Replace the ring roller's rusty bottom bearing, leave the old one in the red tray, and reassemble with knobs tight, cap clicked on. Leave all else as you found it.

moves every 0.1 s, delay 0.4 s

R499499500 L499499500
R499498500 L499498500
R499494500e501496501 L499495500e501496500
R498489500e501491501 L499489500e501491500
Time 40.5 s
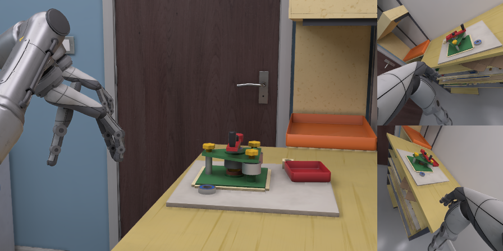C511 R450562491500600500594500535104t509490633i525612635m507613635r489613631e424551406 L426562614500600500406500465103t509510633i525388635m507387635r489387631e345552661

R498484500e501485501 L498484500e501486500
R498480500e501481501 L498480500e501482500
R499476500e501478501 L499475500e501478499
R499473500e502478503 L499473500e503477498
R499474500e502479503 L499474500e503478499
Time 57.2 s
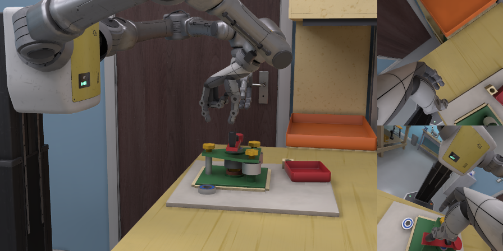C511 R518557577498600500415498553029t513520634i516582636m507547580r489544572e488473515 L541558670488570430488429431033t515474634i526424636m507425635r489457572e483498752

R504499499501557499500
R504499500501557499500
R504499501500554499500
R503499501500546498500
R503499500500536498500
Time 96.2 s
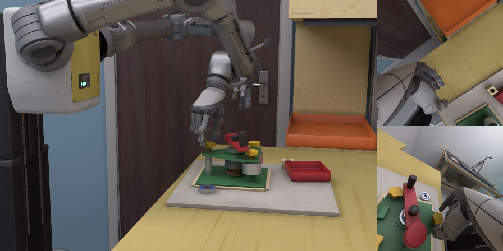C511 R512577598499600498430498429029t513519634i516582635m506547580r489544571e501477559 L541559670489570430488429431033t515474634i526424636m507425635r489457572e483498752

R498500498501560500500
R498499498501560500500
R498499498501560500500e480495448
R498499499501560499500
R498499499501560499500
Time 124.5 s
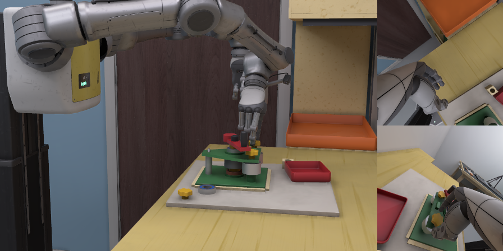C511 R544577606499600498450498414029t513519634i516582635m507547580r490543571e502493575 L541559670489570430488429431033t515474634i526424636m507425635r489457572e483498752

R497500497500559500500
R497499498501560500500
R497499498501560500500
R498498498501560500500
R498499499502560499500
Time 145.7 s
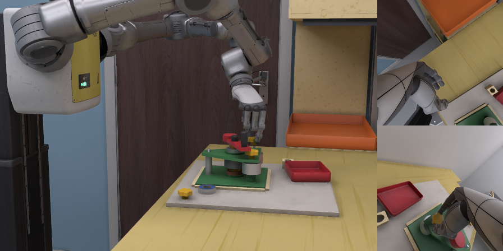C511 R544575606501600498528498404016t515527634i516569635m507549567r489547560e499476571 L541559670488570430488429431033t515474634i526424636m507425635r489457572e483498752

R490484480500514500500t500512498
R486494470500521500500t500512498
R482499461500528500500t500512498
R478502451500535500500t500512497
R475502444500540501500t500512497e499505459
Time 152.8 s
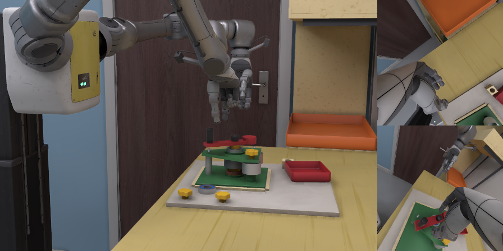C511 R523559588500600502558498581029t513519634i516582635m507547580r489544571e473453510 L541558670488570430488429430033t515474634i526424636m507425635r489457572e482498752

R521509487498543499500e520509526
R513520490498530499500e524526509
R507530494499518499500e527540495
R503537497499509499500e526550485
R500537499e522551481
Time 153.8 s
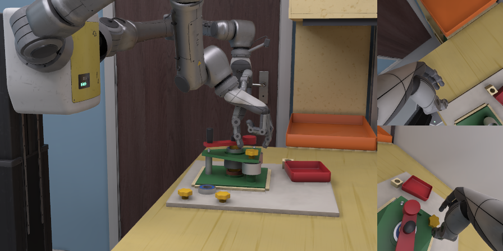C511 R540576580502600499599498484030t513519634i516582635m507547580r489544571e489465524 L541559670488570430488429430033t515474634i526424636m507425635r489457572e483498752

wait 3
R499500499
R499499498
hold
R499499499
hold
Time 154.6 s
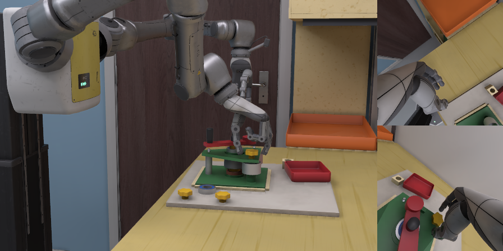C511 R540578580503600499599497484030t513519634i516582635m507547580r489544571e490468523 L541559670488570430488429431033t515474634i526424636m507425635r489457572e483498752

hold
R499500501t501504500i500496500e502505499
R499501502t501505500i500495500e502508496
Rt501505500i500495500e502510496
Rt501504500i500495500e501509494
Rt501504500i500495500
Rt501504500i500495500
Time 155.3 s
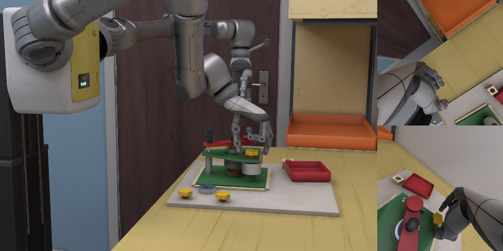C511 R540578580502600499599497484027t514521634i516580636m507547580r489544571e490469522 L541558670488570430488429431033t515474634i526424636m507425635r489457572e482498752

R499499499500501500500t500499500i500495500
Rt500499500i500495500
Ri500494500
R499499500500497500500t501507499i501494498
R498499500500485500500t502521495i503481494m500500497r500500497e494510481
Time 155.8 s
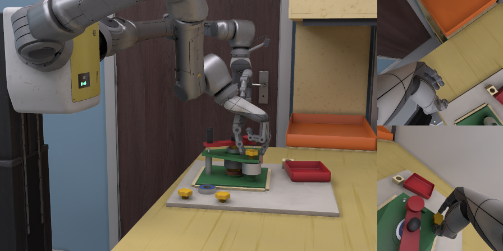C511 R540579580502600499599498484018t515526634i517573636m507547580r489544571e490471521 L541558670488570430488429431033t515474634i526424636m507425635r489457572e483498752

R498499500500472500500t503533489i505470487
R498499499501465500500t504536486i506466484m500500496r500500497
R498499499501463500500t504537486i505465483m500500497r500500497
R498499500501462500500t504536486m500500497r500500497
R499499500501463500500t504536486m500500497r500500497
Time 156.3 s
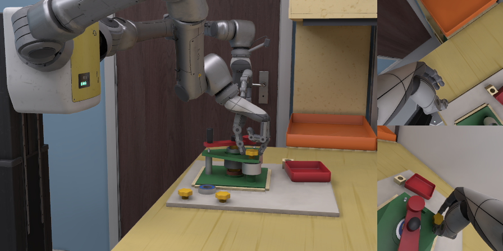C511 R540579581502600499600498497015t515527634i517569635m507548579r489544570e488474514 L541559670488570430488429431033t515474634i526424636m507425635r489457572e483498752

R499499499501463500500t504536486m500500497r500501497
R498499499501463500500t504536486m500500497r500501497
R499499499500462500500t504536486m500500497r500501497
R499499499500460501500t504536486m500500497r500501497e510500514
R499499500500452501500t504536486m500500497
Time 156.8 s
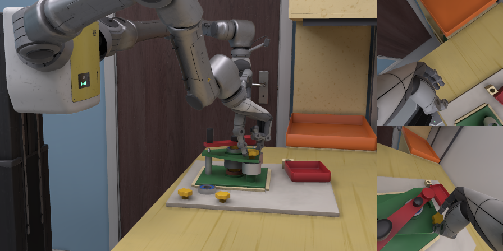C511 R540579581502600501580498559014t515528634i518569635m507548573r489544565e482475505 L541558670488570430488429431033t515474634i526424636m507425635r489457572e482498752

R499499500500445501500t504536486m500501498r500501498
R499499500500441501500t504536486r500501499e524531523
R499499499500441501500t504536486m500501499
R499500498499441501500t505537486
R499499499499441500500t504536486i505465484e526530544
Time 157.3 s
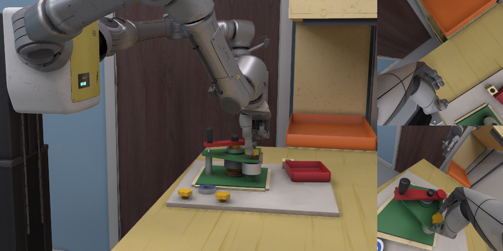C511 R539579581501600502515498599014t515528634i518569635m507548569r489546561e487476512 L541558670489570430488429430033t515474634i526424636m507425635r489457572e482498752

R499499499499441500500t504535486
R500500499499442501500t504536486
R500500499499441501500t504535486i505465483
R499500499499441500500t504535486
R499500499498441499500t504535486e506490545
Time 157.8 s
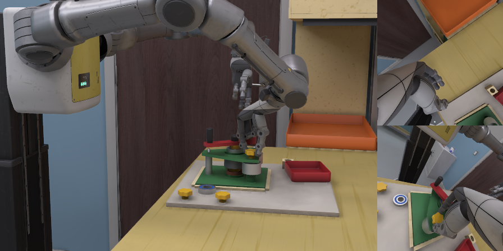C511 R539579580500600502421499561014t515528634i518569635m507549567r489546560e499490529 L541559670489570430488429431033t515474634i526424636m507425635r489457572e482498752

R500500500498441499500t505535486
R500499500499441500500t505536486i506465484
R500500500499441500500t505535486
R500500500499440500500t504536486e494471517
R500499500500440499500t504536486
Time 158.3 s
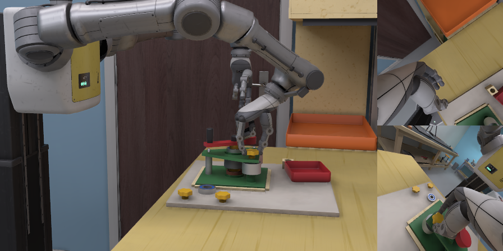C511 R539579580499600500408499460014t515528634i517569635m507549567r489546560e503488551 L541559670488570430488429431033t515474634i526424636m507425635r489457572e483498752

R499500500500441500500t505536486
R499500500500442500500t505535486e490472498
R500500500499441500500t505536486
R499499500500441500500t505536486
R499500500500442500500t505536486e488478480
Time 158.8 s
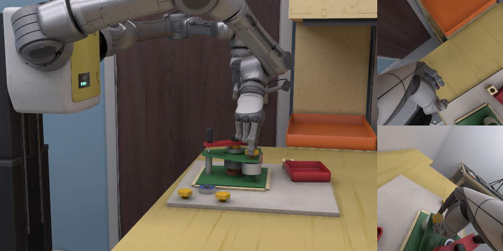C511 R540579580500600498491498400014t515528634i517569635m507549567r489546560e499472557 L541558670488570430488429431033t515474634i526424636m507425635r489457572e483498752

R499500499500443499500t504535486
R499500500500447499500t504536486e490491466
R499500499501455500500t504536486e492502457
R499500499501473500500t504535486
Rt504535486
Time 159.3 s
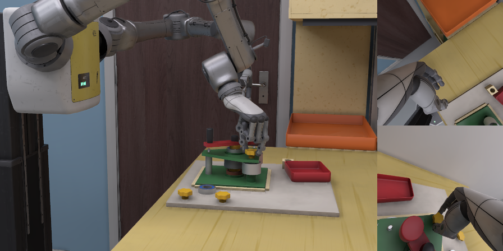C511 R540579580501600498583498444014t515528634i517569635m507549567r489546560e493459549 L541558670488570430488429431033t515474634i526424636m507425635r489457572e483498752

Rt504535486
Rt504535486
Rt503527491i505473489
R499500499500502500500t501510498i502490498
R499499499500502500500t500499500i499500500
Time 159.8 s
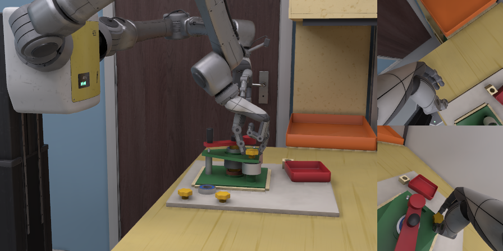C511 R540579581502600499600498495014t515528634i517569635m507549567r489546560e490458537 L541559670488570430488429431033t515474634i526424636m507425635r489457572e482498752

R499499501500503500500i495501500
R499499500500503500500t500499500
R499499499500504500500i499500499
R498497499500508500500t500498499i500502499
R498496499500522499500t499495499i499507499m500499504r500499503
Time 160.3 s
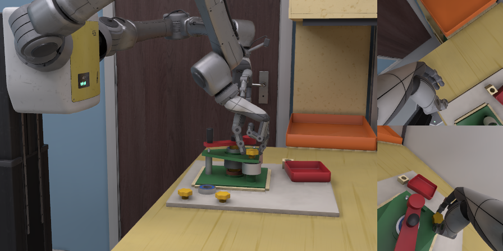C511 R540578580502600500600498493016t515527634i519570636m507549567r489546560e490458537 L541558669488570430488429431033t515474634i526424636m507425635r489457572e483498752

R499495499500538499500t499493500i499511500m500498507r500499506
R499497500500550500500m500498508r500499506
R500499500500557500500i500504500m500499507r500499506
R499500499500559500500m500500505r500499505e515525528
R499500499500560500500m499501504r500498504
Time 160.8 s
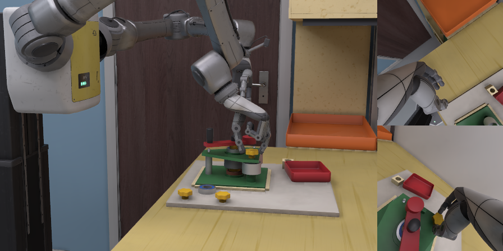C511 R540577580502600499595497470023t514523633i516576635m507548570r489546562e492459543 L541558670488570430488429430033t515474634i526424636m507425635r489457572e483498752

R499500499500560500500
R498500499500559500500t500501500m500500501
R498500498500559500500r500500501
R499500498501560500500e510536500
R499500498501560500500
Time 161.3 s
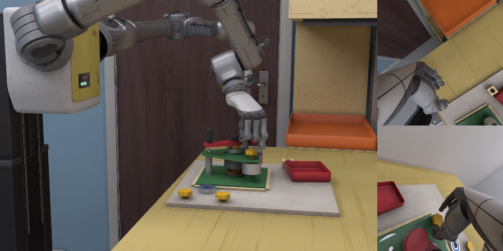C511 R540577580501600498524498403030t513519634i516582635m507547579r489544570e498471554 L541559670488570430488429431033t515474634i526424636m507425635r489457572e483498752

R499500498501559500500
R498500498501559500500
R498500498501560500500
R498500497501560500500e496517465
R498500497501560500500
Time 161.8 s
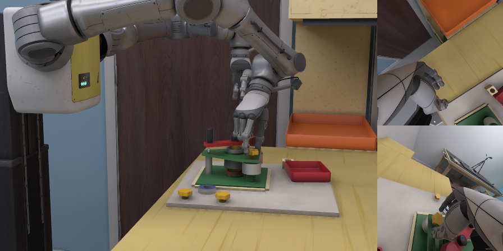C511 R540577580499600498427498432029t513519634i516582635m507547580r489543572e503487552 L541559670489570430488429431033t515474634i526424636m507425635r489457572e483498752

R498499498501559500500
R497499499501560500500
R497499499501560499500e478492447
R498499498501560499500
R498498499502560499500
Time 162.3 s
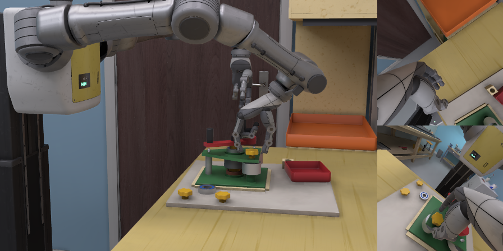C511 R540577580498600499405499531029t513519634i516582635m507547580r489543572e500493532 L541559670488570430488429431033t515474634i526424636m507425635r489457572e482498752

R498499499502560499500
R498498499502561499500
R498498500501560499500
R498498501501559499500
R499499502501560499500
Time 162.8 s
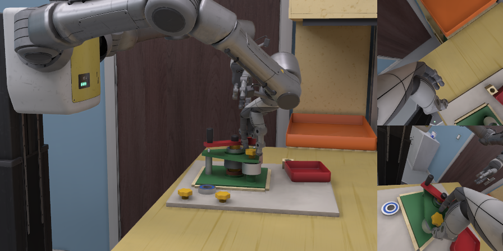C511 R539577580499600501481499598029t513519634i516582635m507547580r489543572e487486507 L541558670488570430488429431033t515474634i526424636m507425635r489457572e482498752

R500498502500560498500e510458543
R500498500499559498500e513476539
R499500496498554499500e513497526
R497501495498546499500e513512513
R497501496498528499500e510513507
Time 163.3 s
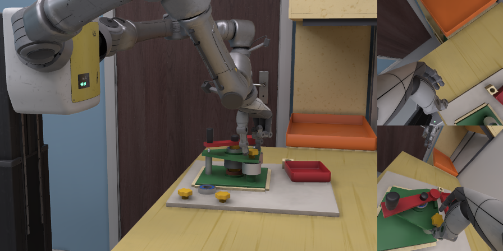C511 R540577581500600503577498563029t513519634i516582635m507547580r489543572e484466514 L541558670488570430488429431033t515474634i526424636m507425635r489457572e482498752

R497500498
hold
hold
R498499500500500500500
hold
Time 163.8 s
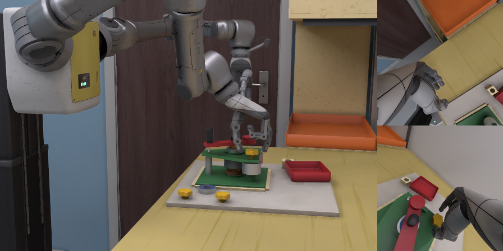C511 R540577581502600500600498494029t513519634i516582635m507547580r489543572e488467520 L541559670488570430488429431033t515474634i526424636m507425635r489457572e483498752

R499500499500499500500t500503500i500497500
R500503498500496500500t501504500i500495500e500508492
R501503498500495500500t501504500e500513489
R500502498500498500500t501504500i500496500e500512490
R499500499t501503500i500496500e501508496
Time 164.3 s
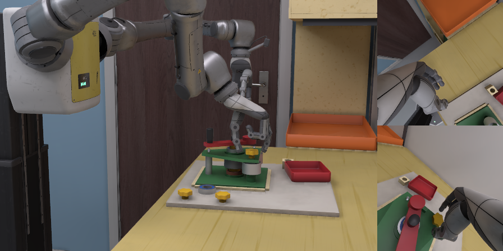C511 R539577581502600500600498494029t513520634i516582635m507547580r489543572e488467521 L541559670488570430488429431033t515474634i526424636m507425635r489457572e482498752

Rt501503500i500496500
Rt501504500i500496500
Ri500496500
Rt500499500i500496500
Ri500496500
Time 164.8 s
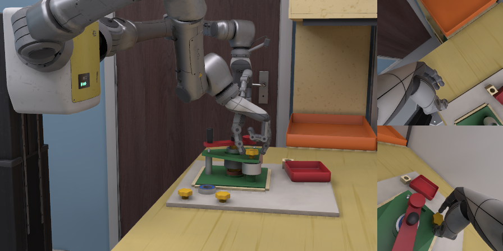C511 R540578580502600499600498498020t514525634i516576635m507547580r489543572e488471517 L541558670488570430488429431033t515474634i526424636m507425635r489457572e482498752

R499499500500490500500t500501500i500499500e496510486
R498499500500471500500t500507499i500496499r500500499
R498499499501455500500t501511498i501492498m500500497r500500497
R498499498501445500500t501512497i502489497
R499499499501440500500t501512497m500500496r500500497
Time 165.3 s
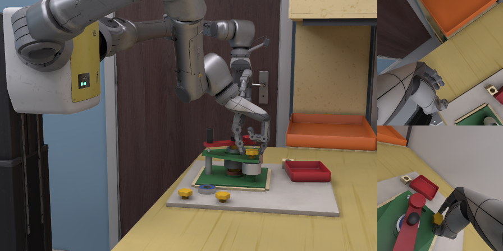C511 R540578581502600499600498499018t514525634i516571636m507547580r489543572e488472515 L541559670488570430488429431033t515474634i526424636m507425635r489457572e483498752

R499499499501438500500t501512498i502489497m500500497r500500497
R499499499501438500500t501512498i501489497m500500497r500500497e513503517
R499498499501439500500t501512497m500500497r500500497e520513522
R499499499500439501500t501514497i500491498m500500497r500501497e524527523
R499499499500439501500t501513497m500500497r500501497e527537526
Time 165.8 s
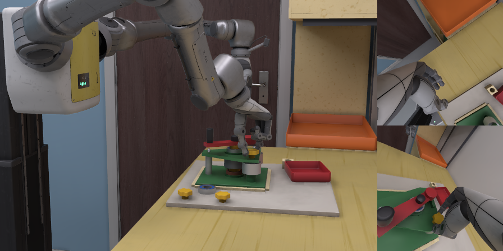C511 R540578581502600501564498577015t515527634i517570635m507547576r489543568e483473507 L541558669489570430488429430033t515474634i526424636m507425635r489457572e482498752

R499499498499438501500
R500499499499438501500t501513497i502490497m500500497r500501498e528532546
R500499500499438501500t501511498m500501497r500501498
R499500499499439501500t501511498i502488497r500501498
R499499500499439500500t500511498i501489497m500501499r500501499
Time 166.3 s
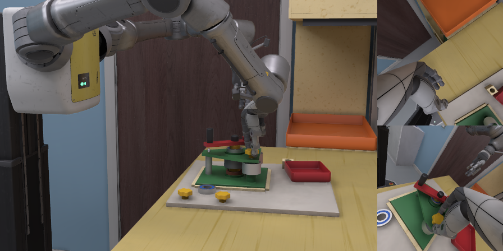C511 R539578580500600502461498592015t515527634i516570636m507547571r489544563e493484519 L541558669489571430488429430033t515474634i526424636m507425635r489457572e482498752

R499499500499439500500t500511498i501488497r500501499
R499499500498439500500t501511498
R499499500498439500500t501511497
R499499500498438500500t500511497e500479534
R499499500499438500500t500512497
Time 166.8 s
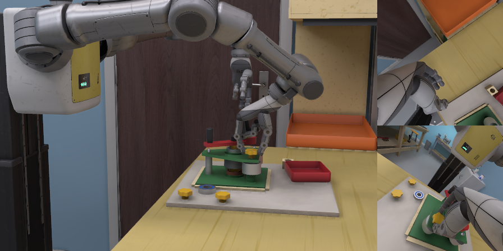C511 R539578580498600502400498507015t515528634i516571635m507548568r489546561e502491543 L541559670488570430488429430033t515474634i526424636m507425635r489457572e482498752

R499499500499438500500t500512498
R499499500499439500500t500512498e492469512
R499499500499439499500t500512497
R499500500500439499500t500512497
R499499500500438500500t500512497i502489497e488471492
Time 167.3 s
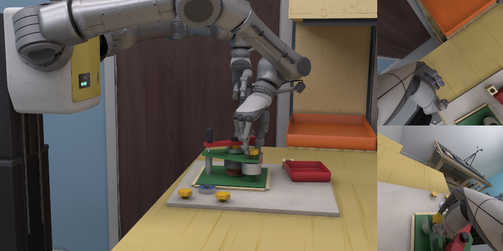C511 R540578580499600499439498421016t515528634i516570635m507548568r489546560e502482555 L541558670488570430488429431033t515474634i526424636m507425635r489457572e482498752

R499499500499438500500t500512497
R498500500499438500500t500512497
R498500500500439500500t500512497
R498500500501442500500t500512497
R498499499501448500500t500512497e489499455
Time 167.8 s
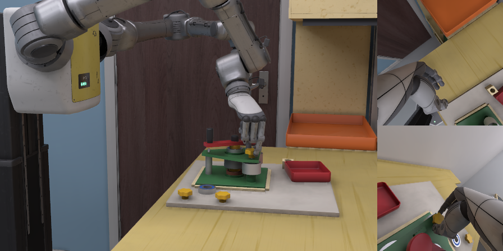C511 R540578580501600498553498415016t515527634i516570635m507548568r489546560e495463553 L541558670488570430488429431033t515474634i526424636m507425635r489457572e483498752

R498499499500462500500t500512497
R498500499500481499500t500512497
R498499499501494499500t500512497
Rt500512497
Rt500512498
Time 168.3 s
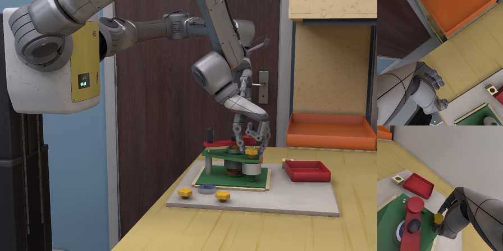C511 R540578581502600499600498498016t515527634i517570635m507548568r489546560e489458536 L541558670488570430488429431033t515474634i526424636m507425635r489457572e483498752

R499499499500501500500t500506499i501495499
Rt500500499i500499500
R499499499500502500500t500499500i500501500
R499499499500503500500
R498499499500503500500t500499500i500501500
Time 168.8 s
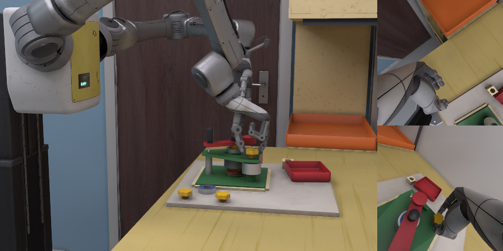C511 R540578581502600500600498508016t515527634i517570635m507548568r489546560e489458534 L541559670488570430488429431033t515474634i526424636m507425635r489457572e483498752

R498498499500504500500i500501500
R498497500500513500500t499496500i500505500m500500501r500500501
R498496500500530500500t499493500i500510500m500499506r500498505
R498497500500545500500t499494500r500497507
R499499500500554500500t500498500m499500507r500497507e515513535
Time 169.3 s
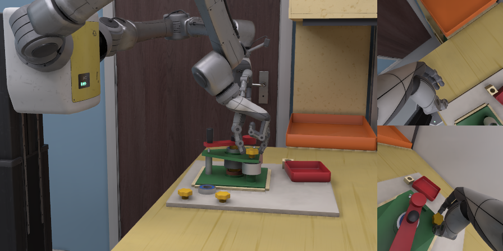C511 R540578580502600500600498504019t514525634i517572635m507548568r489546560e489458535 L541559670488570430488429431033t515474634i526424636m507425635r489457572e483498752

R499500500500558500500m499500506r500499506
R499500499499559500500m500500505
R499500499499559500500m500500503
R499499499500559500500r500500501
R499500498500560500500m500500501
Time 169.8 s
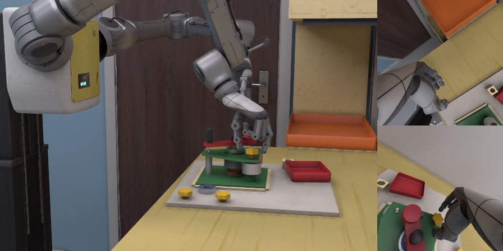C511 R540577581502600499580498439030t513519634i517582636m507547576r489543568e494462548 L541558670488570430488429430033t515474634i526424636m507425635r489457572e483498752

R499500498500560500500e511535507
R499500499500559500500
R499500499501559500500i499500500
R499500498501560500500
R499500497501560500500
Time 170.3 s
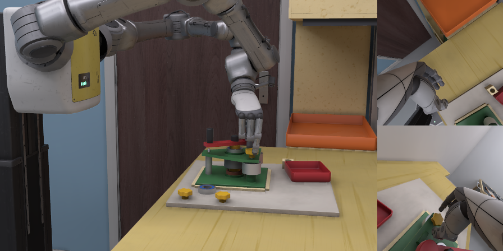C511 R540577580500600498486498401029t514520634i517582636m507547580r489543571e500477555 L541559670488570430488429430033t515474634i526424636m507425635r489457572e483498752

R498500497501560500500e501525474
R498500497501559500500
R498500498501559500500
R498500498501560499500
R498499498501560499500e482497447
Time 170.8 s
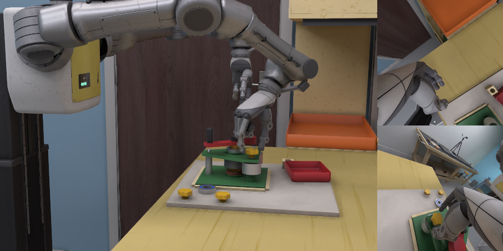C511 R540577580498600499406498465029t514520634i516582636m507547580r489543571e503492546 L541559670489570430488429431033t515474634i526424636m507425635r489457572e482498752

R498499498501560500500
R498499498501560500500
R498499499501560499500e472485453
R498499499502560499500
R498499499502561499500
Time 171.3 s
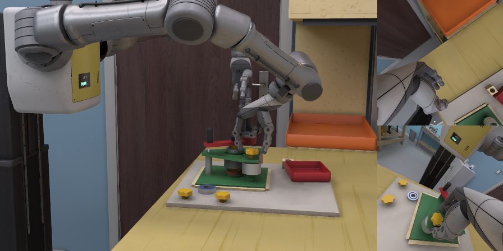C511 R540577580499600500417499556029t514520634i516582636m507547580r489543571e498492527 L541559670488570430488429431033t515474634i526424636m507425635r489457572e482498752

R499499499501560499500
R499498501500560498500
R499498502500559498500
R499498502501560498500e508458540
R500498499500557498500e511474538
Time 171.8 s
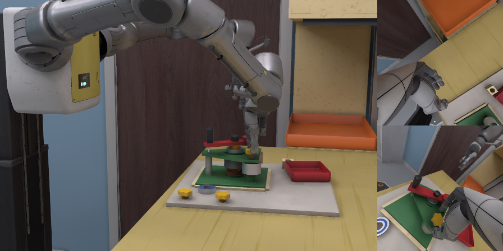C511 R539577580499600501521499598029t514520634i516582636m507547580r489543571e483480504 L541558670488570430488429431033t515474634i526424636m507425635r489457572e482498752

R499499496499551499500e511493525
R498501495498537500500e510505514
R497501495498519500500
hold
hold
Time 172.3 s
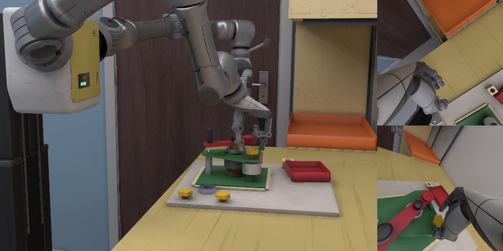C511 R540577582502600502595498532029t514520634i516582636m507547580r489543571e485464519 L541559670488570430488429431033t515474634i526424636m507425635r489457572e483498752

hold
hold
R500501500500504499500t500501500i500498500e504509500
R501503499500507499500t501504500i501494500e505514497
R500503499500506500500i500494500e504514495
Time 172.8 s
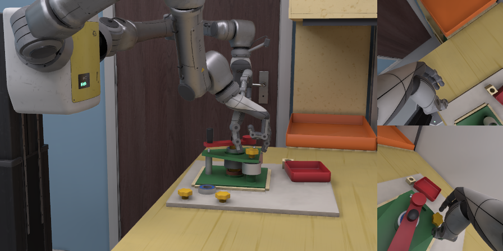C511 R539577580502600500600498508029t514520634i516582636m507547580r489543571e487464520 L541558670488570430488429431033t515474634i526424636m507425635r489457572e483498752

R499501499500503500500t501504500i500494500
Rt501503500i500495500e501505497
Rt501503500i500494500
Rt501503500i500494500
Rt501503501i500494500
